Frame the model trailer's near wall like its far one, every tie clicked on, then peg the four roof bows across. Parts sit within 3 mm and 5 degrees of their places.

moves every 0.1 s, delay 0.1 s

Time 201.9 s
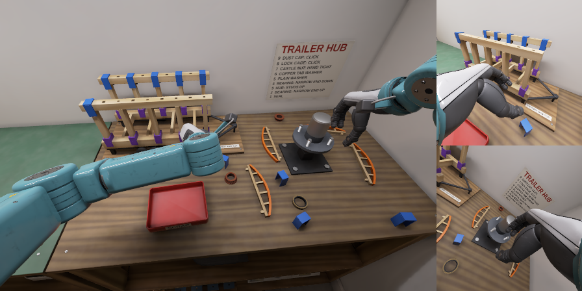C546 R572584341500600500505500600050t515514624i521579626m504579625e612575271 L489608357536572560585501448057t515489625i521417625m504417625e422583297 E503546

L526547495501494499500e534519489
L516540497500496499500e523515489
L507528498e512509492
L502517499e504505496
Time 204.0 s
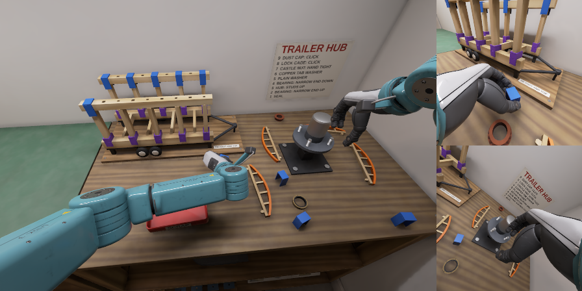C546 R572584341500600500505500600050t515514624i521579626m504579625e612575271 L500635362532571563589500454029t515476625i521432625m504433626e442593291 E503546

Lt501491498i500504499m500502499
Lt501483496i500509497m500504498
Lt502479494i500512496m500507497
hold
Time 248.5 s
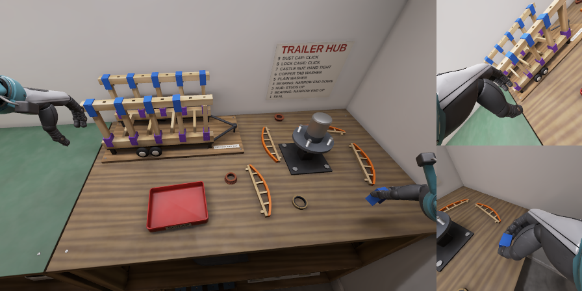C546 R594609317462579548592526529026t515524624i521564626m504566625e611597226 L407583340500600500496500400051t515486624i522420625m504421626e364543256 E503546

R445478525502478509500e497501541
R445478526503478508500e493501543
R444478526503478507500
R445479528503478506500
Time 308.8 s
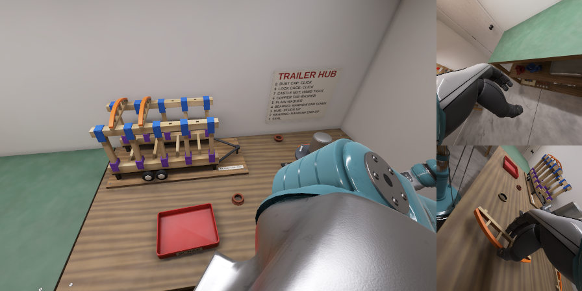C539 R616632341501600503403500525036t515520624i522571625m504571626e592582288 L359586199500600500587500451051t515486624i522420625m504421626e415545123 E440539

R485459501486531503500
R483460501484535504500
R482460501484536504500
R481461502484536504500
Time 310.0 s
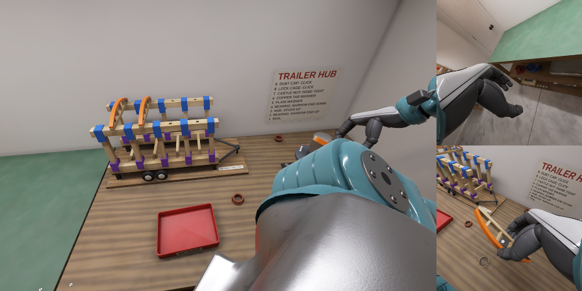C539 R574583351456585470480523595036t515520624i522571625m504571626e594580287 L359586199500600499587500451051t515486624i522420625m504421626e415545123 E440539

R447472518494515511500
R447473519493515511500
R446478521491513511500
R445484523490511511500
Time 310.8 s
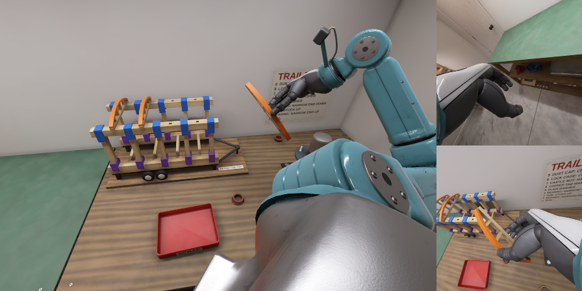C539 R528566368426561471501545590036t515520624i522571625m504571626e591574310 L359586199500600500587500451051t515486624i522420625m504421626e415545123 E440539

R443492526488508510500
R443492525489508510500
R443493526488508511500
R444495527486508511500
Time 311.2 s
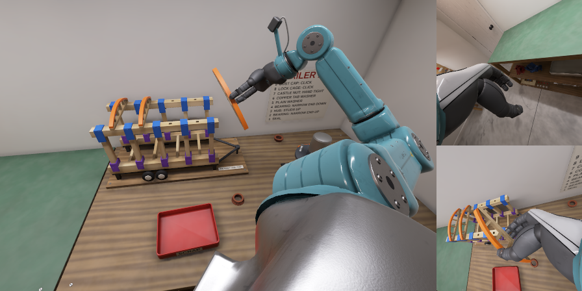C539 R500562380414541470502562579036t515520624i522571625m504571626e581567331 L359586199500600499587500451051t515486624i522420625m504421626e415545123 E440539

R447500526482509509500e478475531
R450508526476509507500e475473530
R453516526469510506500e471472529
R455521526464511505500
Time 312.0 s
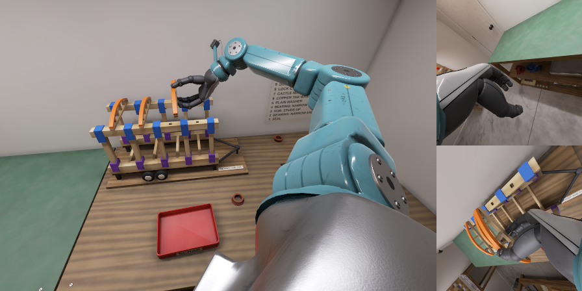C539 R461570399403504476501599513036t515520624i522571625m504571626e557545352 L359586199500600499587500451051t515486624i522420625m504421626e415545123 E440539

R495517505494502501500
R499511501
R501506500
hold
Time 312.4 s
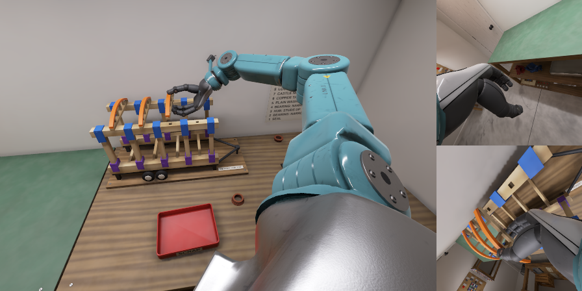C539 R457577401402500480500600500036t515520624i522571625m504571626e551543354 L359586199500600499587500451051t515486624i522420625m504421626e415545123 E440539

hold
hold
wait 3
R500500500501500499500
R500502499502499499500
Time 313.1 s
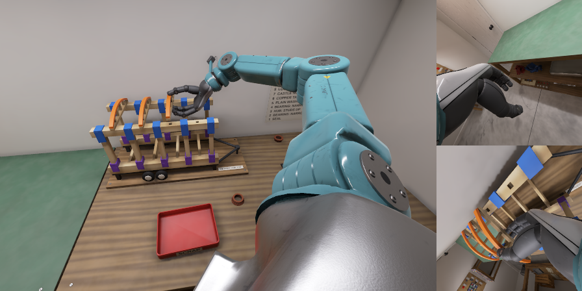C539 R457578401402500480500600500036t515520624i522571625m504571626e551543354 L359586199500600500587500451051t515486624i522420625m504421626e415545123 E440539

R500503499503498499500
R500504499
R500505500
R500505500
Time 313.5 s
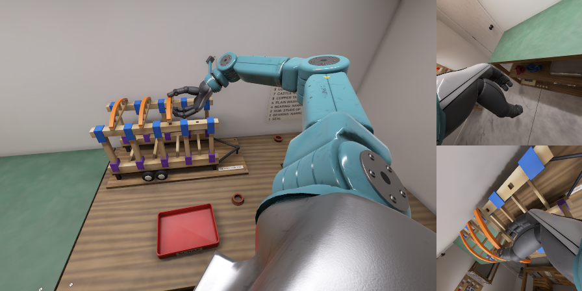C539 R457579401402502479501600504036t515520624i522571625m504571626e551543354 L359586199500600500587500451051t515486624i522420625m504421626e415545123 E440539

R500505500
R500505500
R500505500
R500505500
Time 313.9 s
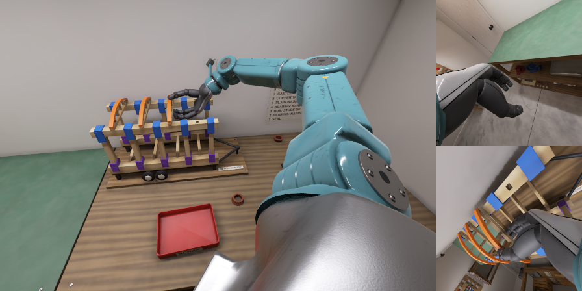C539 R457582401402502478501600503036t515520624i522571625m504571626e550543355 L359586199500600500587500451051t515486624i522420625m504421626e415545123 E440539

R500504500
Ri499487497m500492497
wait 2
R500500500t501512498i500494499m500496499
Rt501500500i501500500m500500501
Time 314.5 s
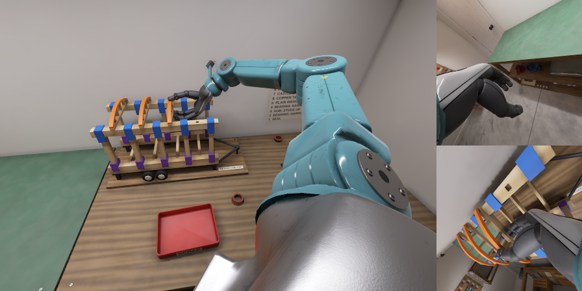C539 R457582401402502479501600504037t515519625i521571625m504571625e550543355 L359586199500600500587500451051t515486624i522420625m504421626e415545123 E440539

Rt500499500i500501500m500501500
Rt500499500i500502500m500502500
Rt500499500i500502500m500502500
R501499500t500498500i500503500m500503500
R509499502t500493500i500508500m500509500
R517499504t500491500i500511500m500512500
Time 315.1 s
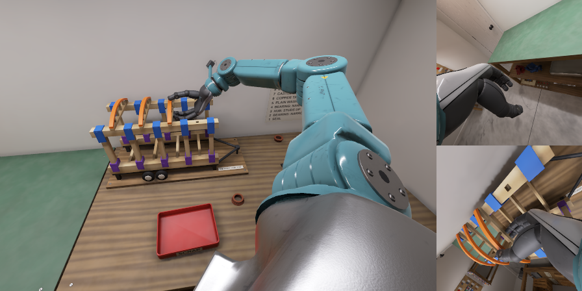C539 R459582401402502478502600503046t515515625i522576626m504576626e551544354 L359586199500600500587500451051t515486624i522420625m504421626e415545123 E440539

R522500505t500494500
R521500504
R513500502
hold
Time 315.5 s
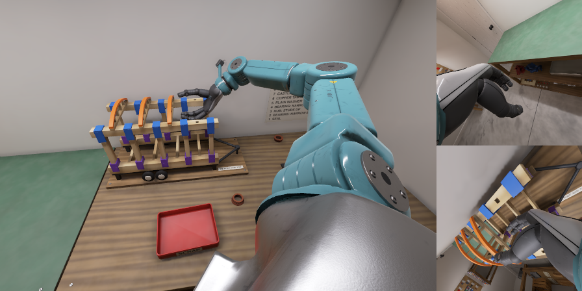C539 R466582403402502479501600503061t515509625i522584626m504585626e555546353 L359586199500600500587500451051t515486624i522420625m504421626e415545123 E440539

Ri499500500
hold
B499499500
B493494499
B481485498
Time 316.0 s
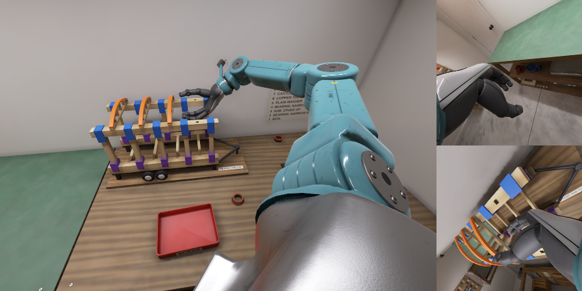C539 R467582403402502479501600503062t515508625i521585626m504585626e557546353 L359586199500600500587500451051t515486624i522420625m504421626e416545123 E440539

B470476498
B464471497
B464471497
B471477498
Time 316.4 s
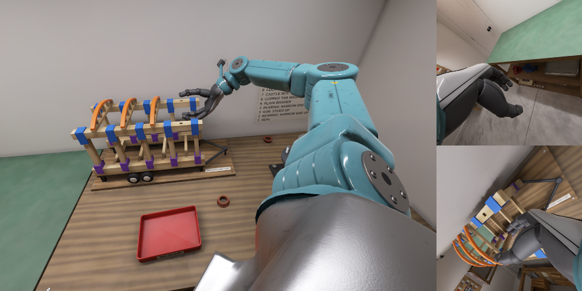C539 R466582403402502479501600503062t515508625i521585626m504585626e557546353 L359586199500600500587500451051t515486624i522420625m504421626e417545123 E440539

B483487499
hold
hold
hold
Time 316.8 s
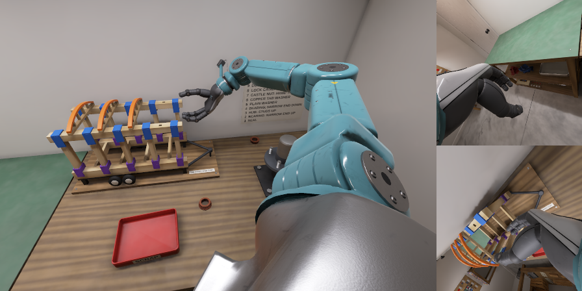C539 R467582403402502479501600503062t515508625i521585626m504585626e555546353 L359586199500600500587500451051t515486624i522420625m504421626e415546123 E440539

hold
hold
hold
hold
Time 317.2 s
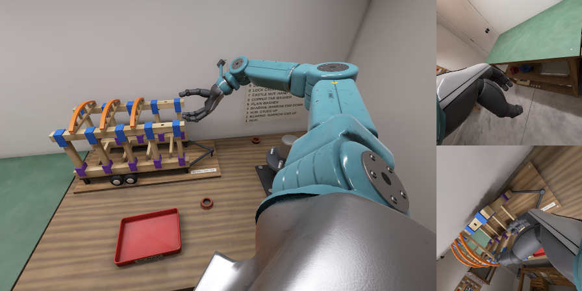C539 R467582403402502479501600503062t515508625i521585626m504585626e555546353 L359586199500600500587500451051t515486624i522420625m504421626e415545123 E440539

hold
hold
hold
hold
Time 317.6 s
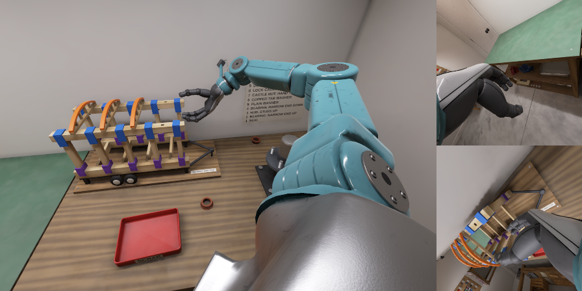C539 R467582403402502479501600503062t515508625i521585626m504585626e555546353 L359586199500600500587500451051t515486624i522420625m504421626e415545123 E440539

R499505500e499504500 L500505500e499509501
R500514500e499513501 L500514500e498522501
R500522501e499520501 L499523500e498529501
R499525501e500523501 L499525501e498529501
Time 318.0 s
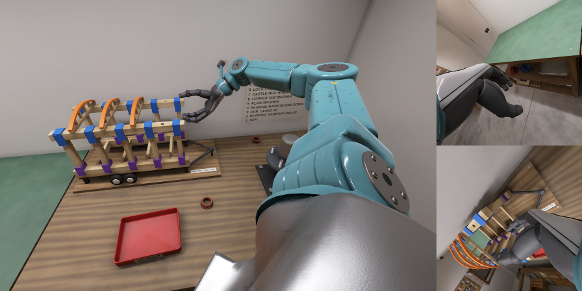C539 R467583403402502478501600503062t515508625i521585626m504585626e556547353 L360587198500600499587500451051t515486624i522420625m504421626e415550123 E440539

R500523500e501525500 L500523500e498528501
R501517499e503528499 L500517499e498527501
Re503526499 L501508499e498522502
Re501515499 L501501500e499511502
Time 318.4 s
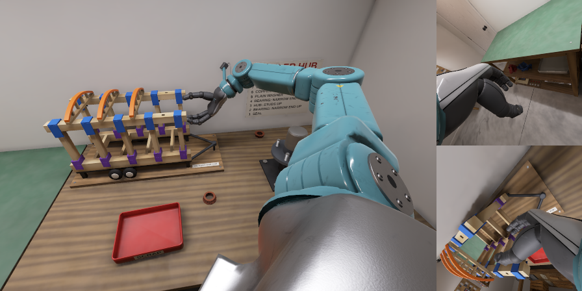C539 R470583401402502479502600503062t515508625i521585626m504585626e559549351 L362587197500600500587500451051t515486624i522420625m504421626e417552121 E440539

R500499500 Le500503501
Re498521498
Re499524498 Le500500500
hold
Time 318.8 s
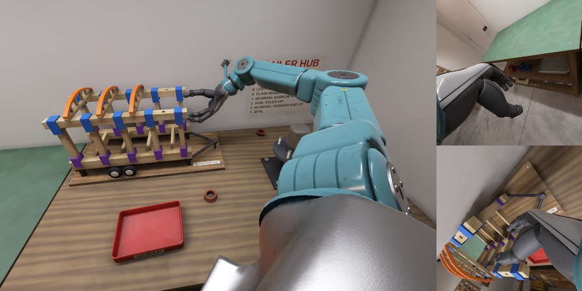C539 R471582401402503479502600503062t515508625i521585626m504585626e560553350 L363585196500600500587500451051t515486624i522420625m504421626e417552122 E440539

hold
R508504500502498498500t500498500i500502500m500501500
R518504504505496495500t500496500i500504500m500504500
R533508506509493490500
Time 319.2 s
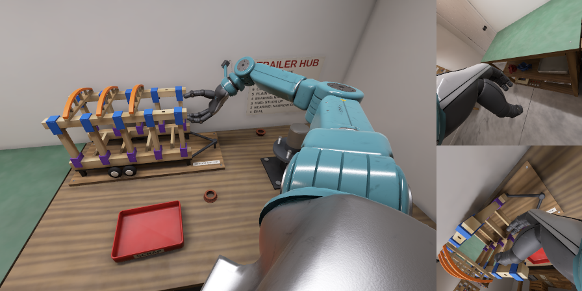C539 R473583401403505477503600506063t515508625i521586626m504586626e560556350 L363586197500600500587500451051t515486624i522420625m504421626e418552122 E440539

R546510507513490487500
R554512507515488485500
R556513508516487483500
R557513508517487483500
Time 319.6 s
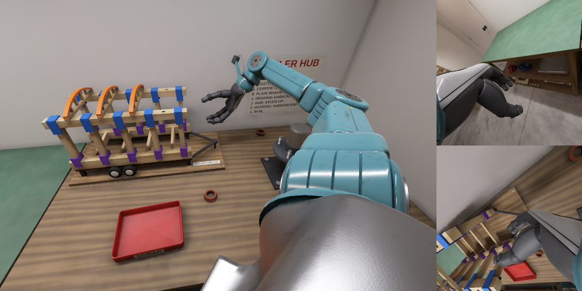C539 R490587404409525468518596523069t515505625i521588626m504589626e562559348 L363586197500600500587500451051t515486624i522420625m504421626e418552121 E440539

R557513508517487483500
R557513507516487483500
R556514507516487483500
R556514507517487483500e515506488
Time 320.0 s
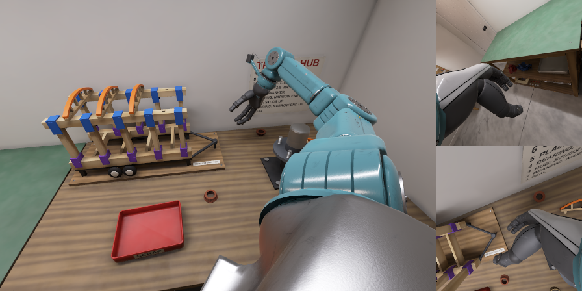C539 R518595407428557462534578552069t515505625i521588626m504589626e568563344 L363586197500600500587500451051t515486624i522420625m504421626e418552121 E440539

R556514507517487482500
R556514506517487482500
R555514506516487483500
R555514506516487483500
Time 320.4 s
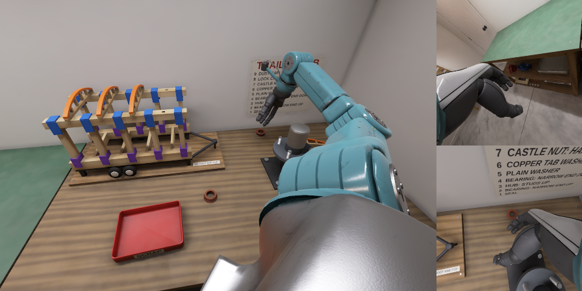C539 R539601410449579466539556573069t515505625i521588626m504589626e573566339 L363586197500600500587500451051t515486624i522420625m504421626e418552122 E440539

R556515506517487483500
R556516505517487483500
R555516505516487483500e518508475
R553516505515488484500
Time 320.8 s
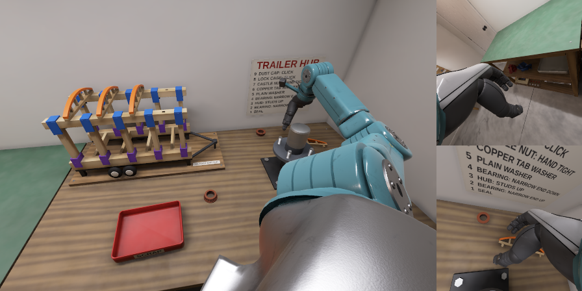C539 R567609414479596483532524592069t515505625i521588626m504589626e582572328 L363586197500600500587500451051t515486624i522420625m504421626e418552121 E440539

R548518504514489485500
R535521503511492489500
R522523502507495493500
R510520501
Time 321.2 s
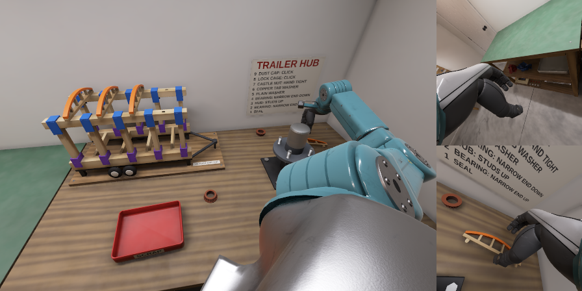C539 R585616416497600498521503598069t515505625i521588626m504589626e585575321 L363586197500600500587500451051t515486624i522420625m504421626e417552122 E440539

R502514500
R500507500
hold
hold
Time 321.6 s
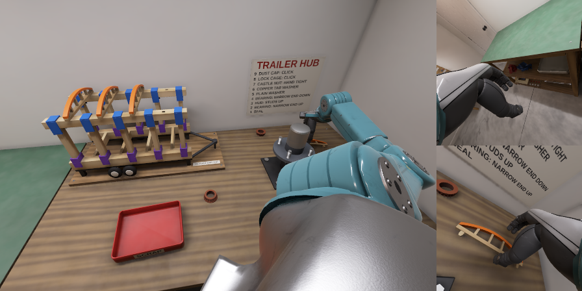C539 R588622416500600500520500598069t515505625i521588626m504589626e585578320 L363586197500600500587500451051t515486624i522420625m504421626e418552121 E440539

hold
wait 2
R497503501501496499500t500501500i500498500m500497500
R495507502501493499500t500503500i500496500m500495500
R495512502500493500500
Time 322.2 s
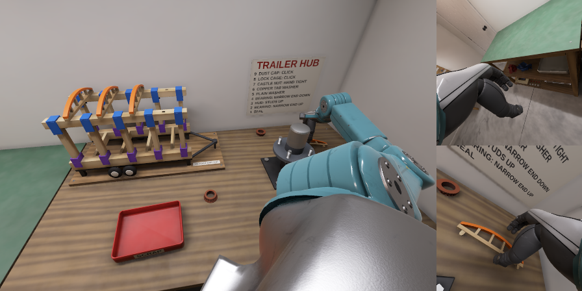C539 R587623417501600501516499599068t515505625i521587626m504588626e584578320 L363586197500600500587500451051t515486624i522420625m504421626e418552122 E440539

R496516502500494500500t500503500i500496500m500495500
R498515501t500503500i500496500m500495500
R500511500t500503500i500496500m500494500
R500505500t500503500i500495500m500494500
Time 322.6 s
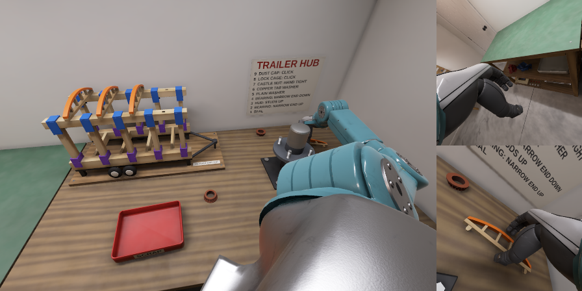C539 R586630417501600501509499600057t516509625i521582626m504580626e583580320 L363586197500600500587500451051t515486624i522420625m504421626e418552121 E440539

R500502500t500504500i500495500m500494500
Ri500495500m500494500
Rt500504500i500495500m500494500
Rt500504500i500495500m500494500
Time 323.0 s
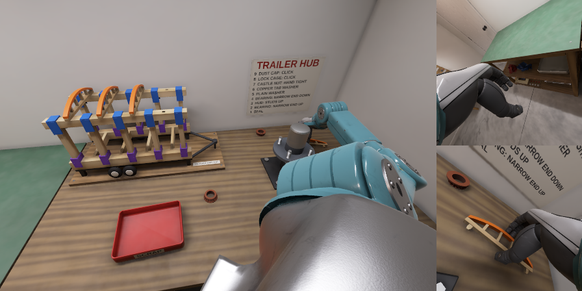C539 R586630417501600501509499600049t516511625i521576626m504574626e583580320 L363586197500600500587500451051t515486624i522420625m504421626e418552122 E440539

Rt500504500i500494500m500494500
Rt500505500i500494500m500494500
Rt500506500i500494500m500494500
Rt500501500i500494500m500499499
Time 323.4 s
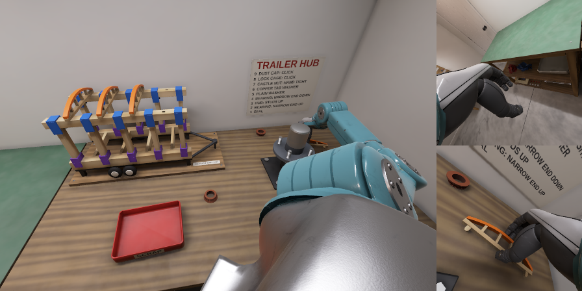C539 R586630417501600501509499600040t516514625i521569626m504568626e583580320 L363586197500600500587500451051t515486624i522420625m504421626e418552122 E440539

Ri500494500
Rt500510499i500495499m500495498
Rt501519497i500492497m500493498
Rt501526495i500488496m500491498
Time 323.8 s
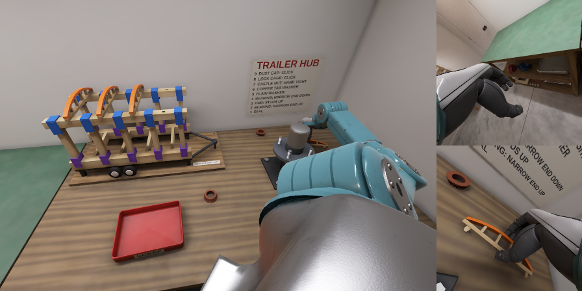C539 R586630417501600501509499600037t515514625i521566626m504566625e583580321 L363586197500600500587500451051t515486624i522420625m504421626e418552122 E440539

Ri500488496m500492497
R500499500t501525495i499487496m501490497
R500494500
R500486500
R498473498501499501500
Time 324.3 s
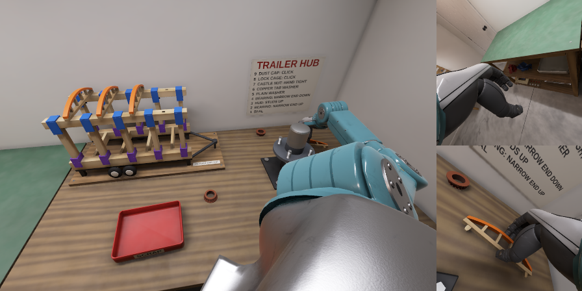C539 R586629417501600501509499600036t516515625i521566625m504566626e583580320 L363586197500600500587500451051t515486624i522420625m504421626e418552121 E440539

R495462495501498502500
R489455488503496504500
R482452481505494506500e514495479
R478451474507492507500
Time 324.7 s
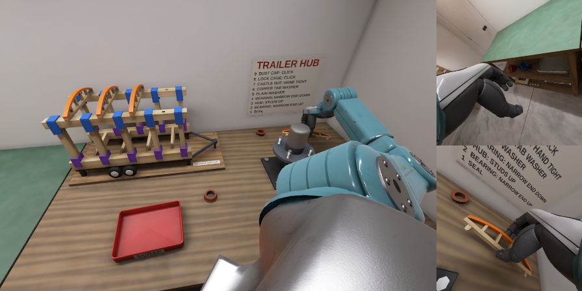C539 R582612414496600505505495600036t516515625i520566625m505566626e588576315 L363586197500600499587500451051t515486624i522420625m504421626e418552121 E440539

R475450472508491508500
R474450471508490509500
R474450471507490509500
R474450471507490510500
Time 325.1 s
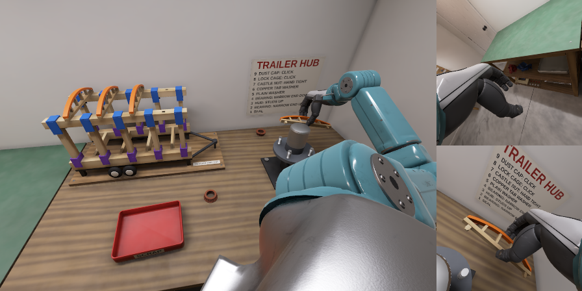C539 R573593404486598514495485599036t516515625i520566625m505566626e591577307 L363586197500600500587500451051t515486624i522420625m504421626e418552121 E440539

R473450472508490510500
R469452474509489510500
R466455476510488511500
R462457478511487513500
